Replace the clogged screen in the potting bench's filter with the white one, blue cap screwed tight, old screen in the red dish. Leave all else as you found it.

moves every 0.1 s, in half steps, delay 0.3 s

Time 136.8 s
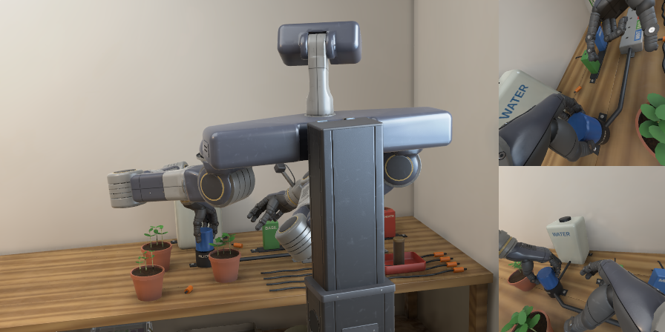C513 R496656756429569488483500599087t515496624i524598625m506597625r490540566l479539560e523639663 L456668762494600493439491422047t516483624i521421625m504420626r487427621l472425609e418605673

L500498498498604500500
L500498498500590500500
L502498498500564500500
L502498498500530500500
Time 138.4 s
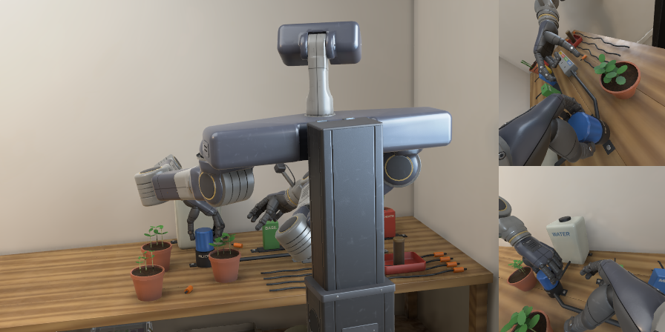C513 R496656756429569488483500599087t515496624i524598625m506597625r490540566l479539560e523639663 L456668763490600499401490490055t516487625i522417625m504416626r487423621l472421609e433609690

L504496502502412498500l500499500e470478465
L504498502500418500500
L504498500500422500500
L504498500500424498500
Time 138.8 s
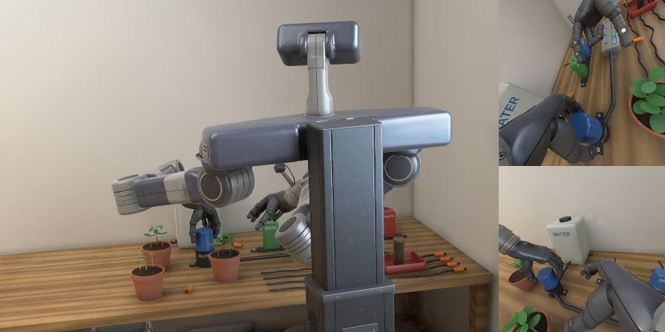C513 R496656756429569488483500599087t515496624i524598625m506597625r490540566l479539560e523639663 L456668763494600493432491427063t515493625i521414625m504414626r487414621l473413609e420610676

L502498500500422498500e504478510
L502498500500420500500
L500498500500418500500
L500498502500414500500
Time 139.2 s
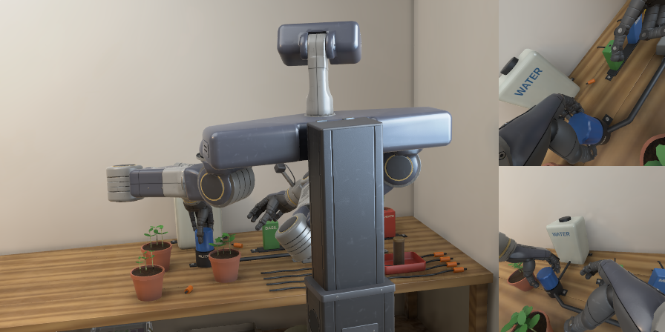C513 R496656756429569488483500599087t515496624i524598625m506597625r490540566l479539560e523639663 L456668763499600491485491402063t516492625i521414625m504414626r487414621l472411609e417602673

L500498500500402500500e542498556
L500498500500390500500
L498498500500386500500e565506569
L500500498500384500500
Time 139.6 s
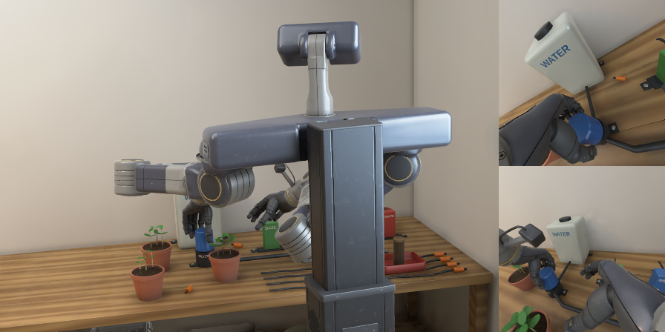C513 R496656756429569488483500599087t515496624i524598625m506597625r490540566l479539560e523639663 L456668763505600492547491412063t516492625i521414625m504414626r487414621l472411609e421599678

L500500496500384500500
L502500494498386500500e582520556
L502500494498386500500
L502500494500390500500
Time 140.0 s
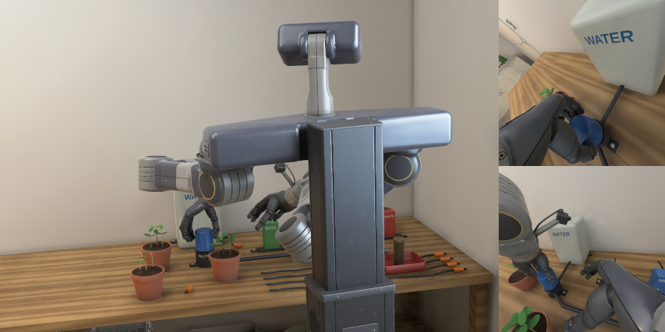C513 R496656756429569488483500599087t515496624i524598625m506597625r490540566l479539560e523639663 L455668764509600499598491480063t516492625i521414625m504414626r487414621l472411609e433601692

L502500492500408500500
L502498494500432500500
L500498494500464500500
hold
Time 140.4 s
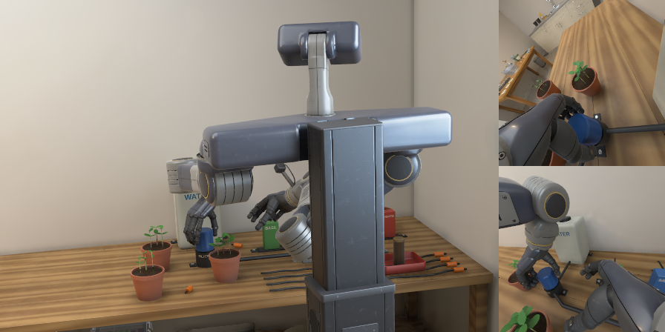C513 R496656756429569488483500599087t515496624i524598625m506597625r490540566l479539560e523639663 L455668763507600506579491560063t516492625i521414625m504414626r487414621l472411609e451605702

hold
hold
hold
L502498498500506500500t499495500i500506500m500506500r500506500l500506500
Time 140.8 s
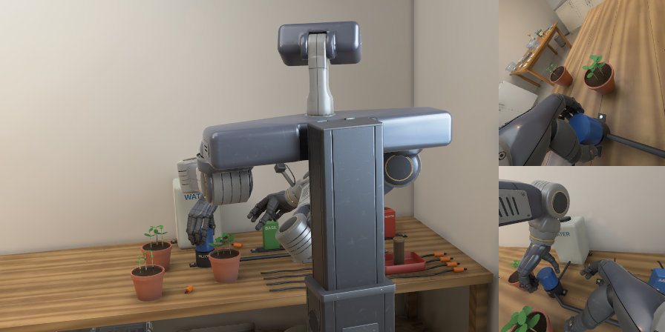C513 R496656756429569488483500599087t515496624i524598625m506597625r490540566l479539560e523639663 L455668763506600507563491577063t516492625i521414625m504414626r487414621l472411609e458606705

L502498498500510500500t499499500i500503500m500504500r500505500
L500500498500510500500t500488499i500506500m500503499r500505500l500505500e498492500
L500500498500514500500t500498500i500503500m500504499r500503500l500502500
L502498498500522500500t500501500i500505500m500505500r500505500l500505500
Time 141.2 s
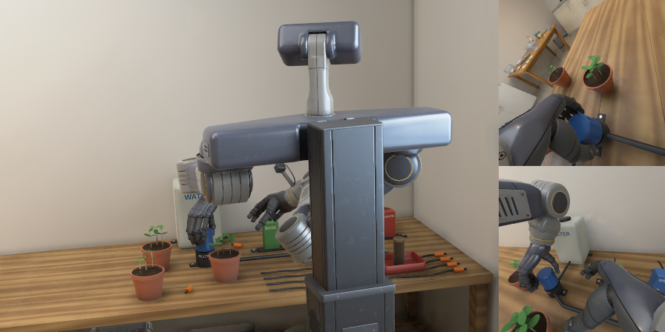C513 R496656756429569488483500599087t515496624i524598625m506597625r490540566l479539560e523639663 L455668763506600507566491575058t515490625i521417625m504417626r487417622l473416609e458606705

L500498498500530500500i500505500m500505500
L502498498500550500500t500489499i500505500m500502500r500504500l500504500
L502498500502572500500t502470494i500513497m500506498
L504498502500590500500t504455486i499522495m500510497e439484469
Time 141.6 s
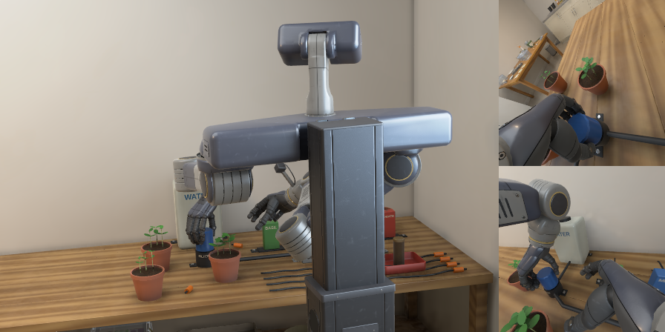C513 R496656756429569488483500599087t515496624i524598625m506597625r490540566l479539560e523639663 L455668763507600506575491565052t515488625i521421626m504421626r487423622l473421609e455605704

L502498502500604500500i499523494m500512497
L500498500500610500500t503459487i499525494m501514497r500503500l500503500
L500498500500612500500t502464489i500523495m501513497e428484445
L502498500500612500500t500470492i500518497m501510498
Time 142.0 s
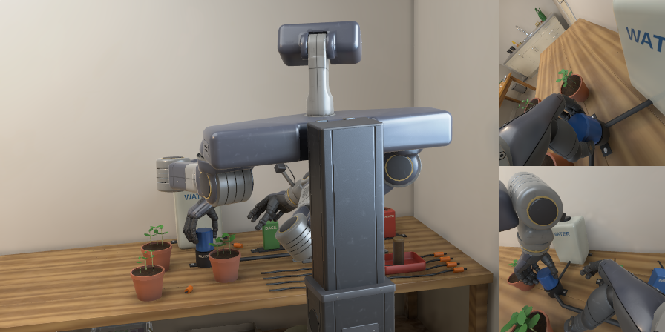C513 R496656756429569488483500599087t515496624i524598625m506597625r490540566l479539560e523639663 L456668764509600501599491511047t516484624i521422625m504422625r487426622l472423609e444603699

L502498500502610500500t499476495i500514498m500508499e439486439
L502498498500608498500t499482497i500511498m500506499
L502498498500606498500t498488498i500508499m500505499e456496444
L502498498502596498500t498490499i500508499m501505499e470492459
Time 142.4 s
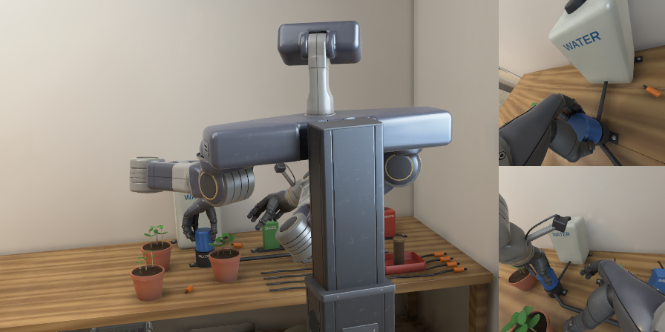C513 R496656756429569488483500599087t515496624i524598625m506597625r490540566l479539560e523639663 L456668764506600493573491432047t516484624i521423625m504422625r487428622l472426609e429600687

L502498498502582500500t498488499i499509499m501506499
L500498498500574500500t499482497i499512498m500508498
L500498498500574498500t500475495i499515497m500509498
L500498498500574498500t500474494i500516497
